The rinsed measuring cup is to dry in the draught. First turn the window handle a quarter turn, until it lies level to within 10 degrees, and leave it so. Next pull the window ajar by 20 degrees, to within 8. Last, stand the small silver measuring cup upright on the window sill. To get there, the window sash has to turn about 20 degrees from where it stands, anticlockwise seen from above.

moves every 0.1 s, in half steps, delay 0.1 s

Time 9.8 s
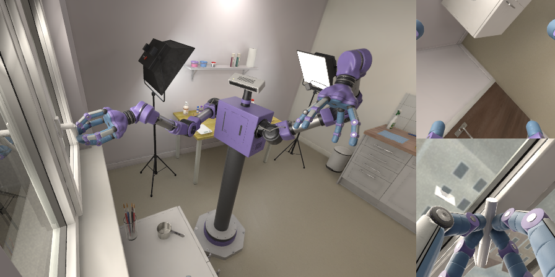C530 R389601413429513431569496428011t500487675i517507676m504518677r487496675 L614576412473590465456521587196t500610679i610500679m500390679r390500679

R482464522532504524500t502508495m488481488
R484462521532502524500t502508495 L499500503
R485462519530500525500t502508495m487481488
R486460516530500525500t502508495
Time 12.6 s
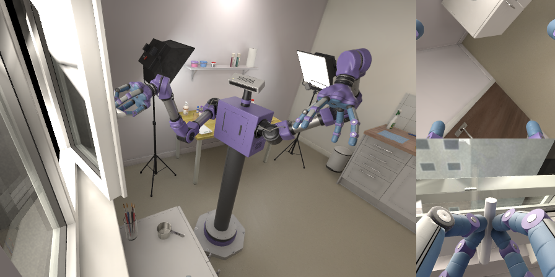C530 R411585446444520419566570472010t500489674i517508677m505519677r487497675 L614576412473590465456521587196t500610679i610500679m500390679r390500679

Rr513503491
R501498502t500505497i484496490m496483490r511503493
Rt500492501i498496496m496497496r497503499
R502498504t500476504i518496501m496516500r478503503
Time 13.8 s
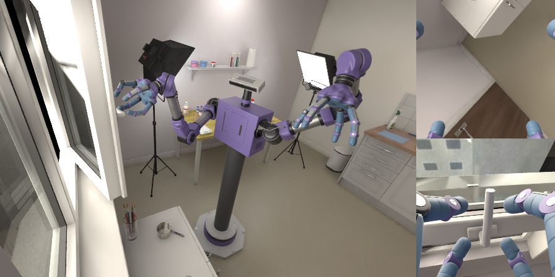C530 R419582458445518419566569471070t500455679i545500679m500545679r455500679 L614576412473590465456521587196t500610679i610500679m500390679r390500679

R534490552
R521494530501500497500
R510498511
R504500503
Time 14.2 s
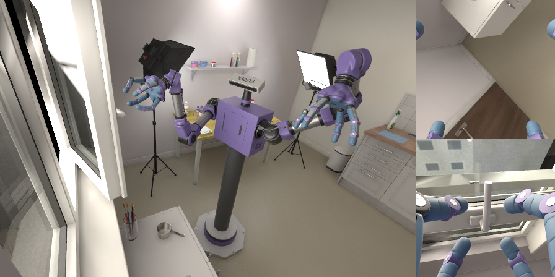C530 R424581466445518419567568470070t500455679i545500679m500545679r455500679 L614576412473590465456521587196t500610679i610500679m500390679r390500679

hold
hold
L485510496508498503500t500495500i495500500m500505500r505500500
L468524493516494506500
L447538488522490509500t500496500i495500500m500505500r505500500
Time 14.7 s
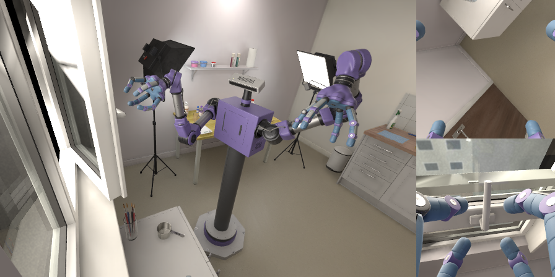C530 R424581466445519419567568470070t500455679i545500679m500545679r455500679 L612577412472591468455517588194t500607679i607500679m500393679r393500679

L434548488528488513500t500497500i496500500m500505500r505500500
L429552486534486515500t500497500i496500500
L428554484534486515500t500497500
L428554484534486515500t500499501i496500501m500504501r504500501
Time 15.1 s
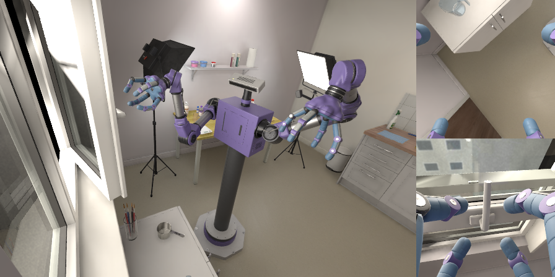C530 R424581466445519419567568470070t500455679i545500679m500545679r455500679 L598587410467593486446494584184t500602679i601500679m500399679r399500679

L429554486535486516500t500494502i488500502m500512502r512500502
L429556486535486516500t500499500i497500500m500503500r503500500
L430556485532486516500i504500499m500496499r496500499
L431556487532484516500
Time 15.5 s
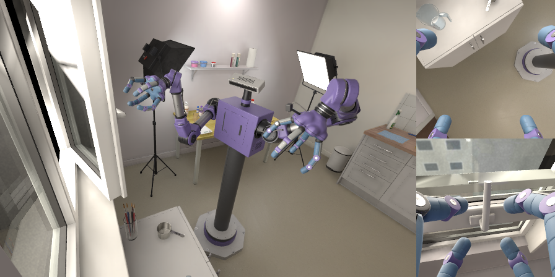C530 R424581466445519419567568470070t500455679i545500679m500545679r455500679 L583599408458591505440468573174t500599680i594500680m500406680r406500680

L431556487533484517500
L432556489535484516500
L433556490534486515500
L433558490532484516500
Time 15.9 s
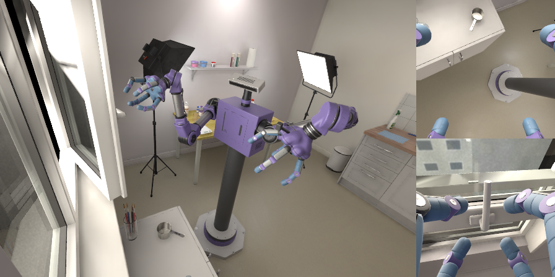C530 R424581466445519419567568470070t500455679i545500679m500545679r455500679 L568610406447582522437445554181t500600679i600500679m500400679r400500679

L435558490533484517500
L437558490533484517500
L438558492532482516500
L440558496532482516500
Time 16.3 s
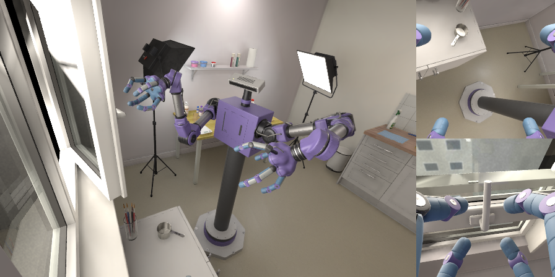C530 R424581466445519419567568470070t500455679i545500679m500545679r455500679 L554622404436569534438428532182t500601679i601500679m500400679r400500679

L442556495530482516500
L445556496530482516500
L445558498532480516500
L449558500532480516500
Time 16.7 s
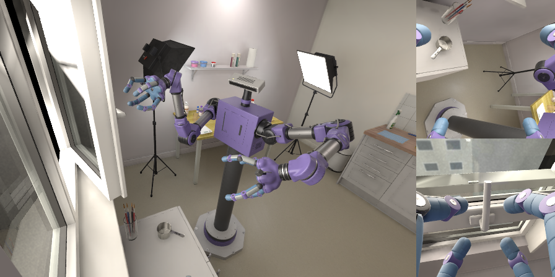C530 R424581466445519419567568470070t500455679i545500679m500545679r455500679 L541633404425553540444417505182t500601679i601500679m500400679r400500679

L452558501529478515500
L453556503529478515500
L455556504529478515500
L461556506529476515500
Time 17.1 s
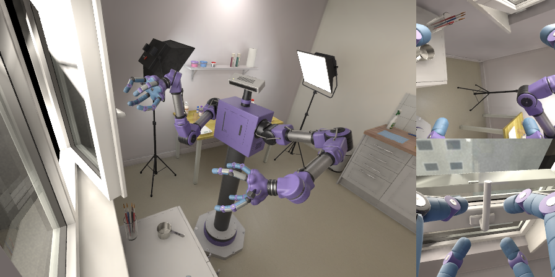C530 R424581466445519419567568470070t500455679i545500679m500545679r455500679 L530646404414534537455414474182t500601679i601500679m500400679r400500679

L464554509528476513500
L466552512528476513500
L467552514530476512500
L473552513529474510500
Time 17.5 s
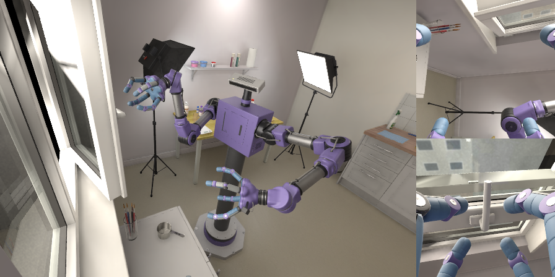C530 R424581466445519419567568470070t500455679i545500679m500545679r455500679 L523655405406520529467418452182t500601679i601500679m500400679r400500679

L478550515529474508500
L480548519529474508500
L481548520529474508500
L485546519528474507500
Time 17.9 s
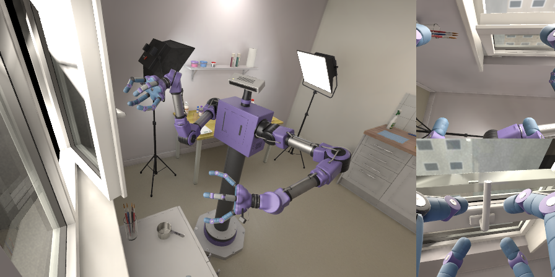C530 R424581466445519419567568471070t500455679i545500679m500545679r455500679 L518665408401509515483430431182t500601679i601500679m500400679r400500679

L487546520529474504500
L490544520530474503500
L491544522530474503500
L493544521531476500500
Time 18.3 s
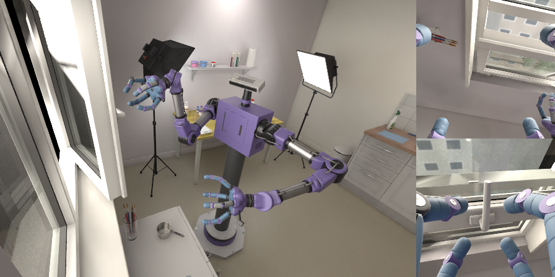C530 R424581466445519419567568471070t500455679i545500679m500545679r455500679 L516675412400504497500447415182t500601679i601500679m500400679r400500679

L494544521533476499500
L492544520533478499500
L492544520532480498500
L488544517534482497500
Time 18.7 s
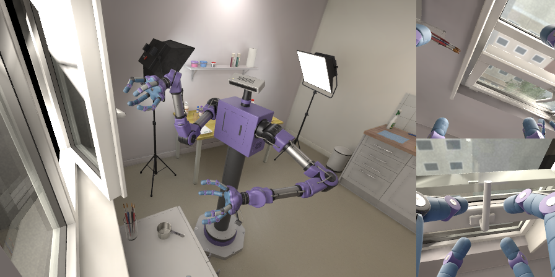C530 R424581466445519419567568471070t500455679i545500679m500545679r455500679 L514684416402506482515468406182t500601679i601500679m500400679r400500679

L486546516533484495500
L481546516533488495500
L479548512533490495500
L472550511535492494500
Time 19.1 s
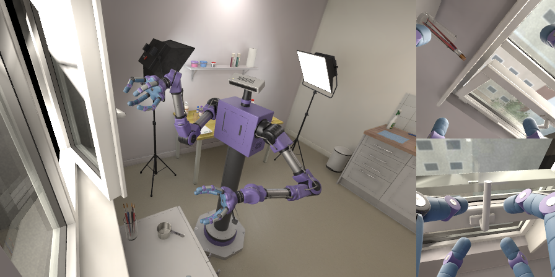C530 R424581466445519419567568470070t500455679i545500679m500545679r455500679 L511694419404514474525491404182t500601679i601500679m500400679r400500679

L467554510537494493500
L460558509539496492500
L453562509539498492500
L447564510539500492500
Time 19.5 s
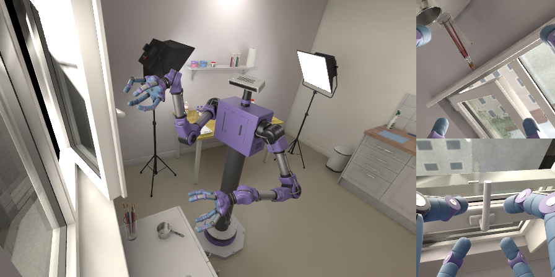C530 R424581466445519419567568470070t500455679i545500679m500545679r455500679 L502708421406526477529520406182t500601679i601500679m500400679r400500679

L444566509539502492500
L442568508540502491500
L437568508540504491500
L437568508538504491500
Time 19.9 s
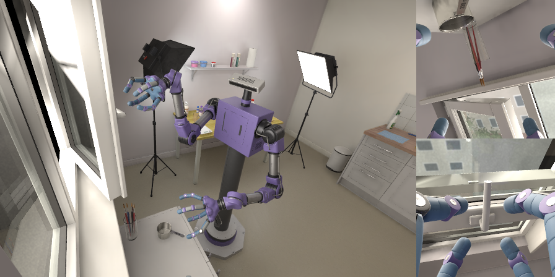C530 R424581466445519419567568470070t500455679i545500679m500545679r455500679 L491720423407535486529542414182t500601679i601500679m500400679r400500679

L437566508538504491500
L445558507533504490500
L458546505525504492500
L475530503515502495500
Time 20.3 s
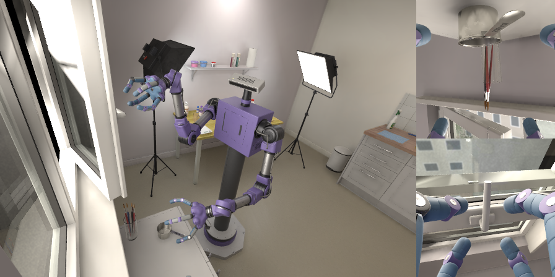C530 R424581466445519419567568470070t500455679i545500679m500545679r455500679 L478734426410543499529560426182t500601679i601500679m500400679r400500679

L489514501
L499502498502500499500
L502500499
hold
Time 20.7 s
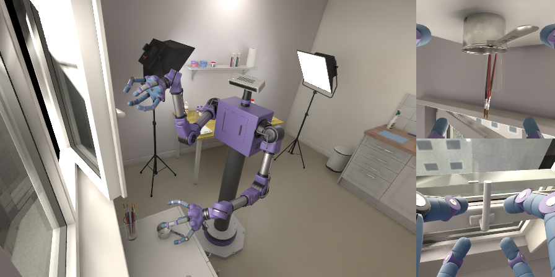C530 R424581466445519419567568470070t500455679i545500679m500545679r455500679 L476736426410544502529564429182t500601679i601500679m500400679r400500679

L498500501t500493500i495500500m500505500r505500500
L494502501t500487500i489500500m500511500r511500500
L485508501i489500500m500511500r511500500
L472514502t500493500i489500500m500511500r511500500
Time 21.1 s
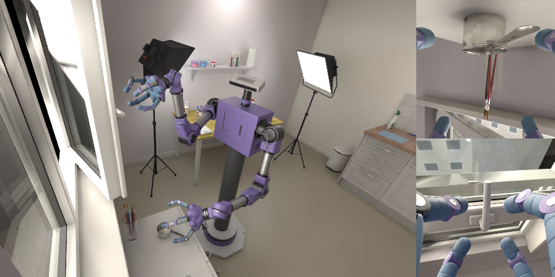C530 R424581466445519419567568470070t500455679i545500679m500545679r455500679 L475737426410544502529564429165t500591679i593500679m500407679r407500679

L462518503t500497500i489500500m500511500r511500500
L457522503t500497500i489500500m500511500r511500500
L459522502t500495500i489500500m500511500r511500500
L468518502t500493500i488500500m500512500r512500500
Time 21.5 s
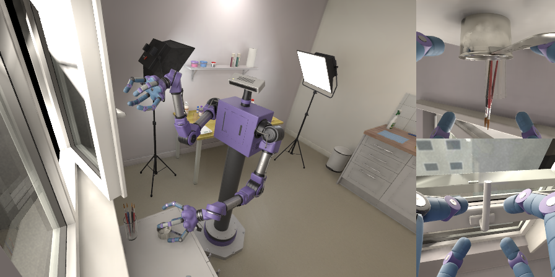C530 R424581466445519419567568470070t500455679i545500679m500545679r455500679 L466741427410544502529564429144t500585679i579500679m500422679r422500679

L478512500t500491500i488500500m500512500r512500500
L487508500t500491500i488500500m500512500r512500500
L491506500t500491500i488500500m500512500r512500500
L496502500t500492500i495500500m500505500r505500500
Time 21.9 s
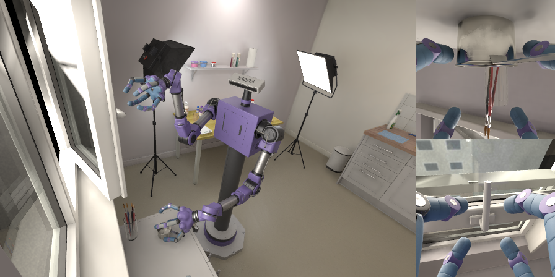C530 R424581466445519419567568470070t500455679i545500679m500545679r455500679 L463743427410544502529564429121t500575679i566500679m500434679r434500679

Lt500489500i495500500m500505500r505500500
Lt500488500i496500500m500503500r503500500
L500500500t500499499i496500499m500504499r504500499
Lt500500499i490501498m500507498r507500498
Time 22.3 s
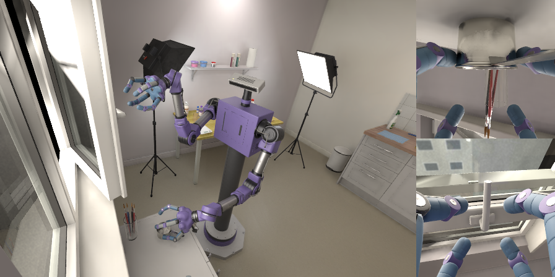C530 R424581466445519419567568470070t500455679i545500679m500545679r455500679 L462744427410544502529564429104t500564679i562498679m500441679r441500679

hold
Lt500494499i491502499m500507499r507500499
L503494501i495503500
L508482503i496504500
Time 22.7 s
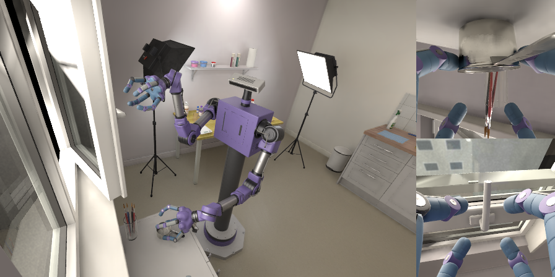C530 R424581466445519419567568471070t500455679i545500679m500545679r455500679 L462744427410544502529564429100t500566679i556497678m500448677r448500677

L512460501500498500500i495505499
L514434497
L510412488500496500500
L501398475500494500500
